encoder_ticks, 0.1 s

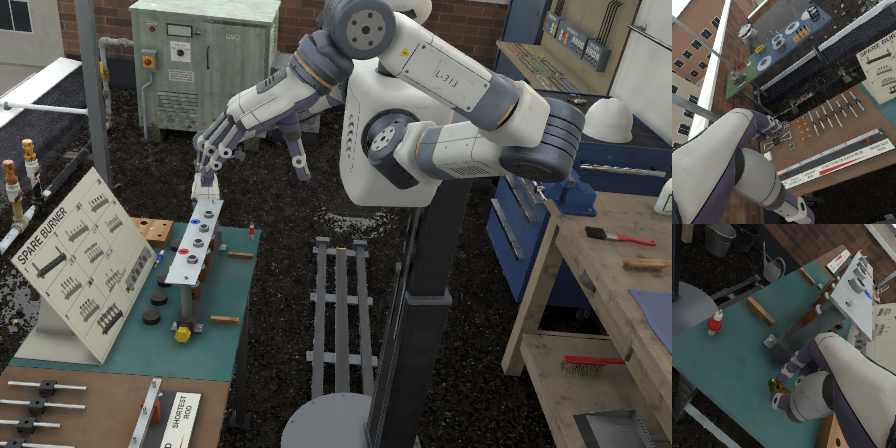R joints 29 56 -50 80 102 -67 -92, 448 -322 901, 0 0 -100, -8 100 0, 3, tips 15 33 124, 16 59 126, 6 44 70, -10 40 61, -21 40 55. L joints 40 125 -14 94 125 -79 -5, 349 534 1495, 0 0 -100, -100 0 0, 96, tips 15 12 123, 21 -106 124, 4 -106 125, -13 -107 122, -28 -104 102. Torso joints 880. Base. Camera 371 1211 1832, -16 -84 -52, -99 13 10
2378,2684,1478,2960,3207,1283,1005,3,15,33,124,16,59,126,6,44,70,-10,40,61,-21,40,55,2498,3469,1892,3114,3468,1147,1994,96,15,12,123,21,-106,124,4,-106,125,-13,-107,122,-28,-104,102,880,0,0,2048

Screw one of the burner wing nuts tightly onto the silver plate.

2404,2750,1489,3040,3238,1256,1059,0,16,41,122,17,53,124,7,44,67,-10,40,58,-21,41,53,2495,3470,1895,3112,3469,1146,1993,96,15,12,123,21,-106,124,4,-106,125,-13,-107,122,-28,-104,102,879,0,0,2048
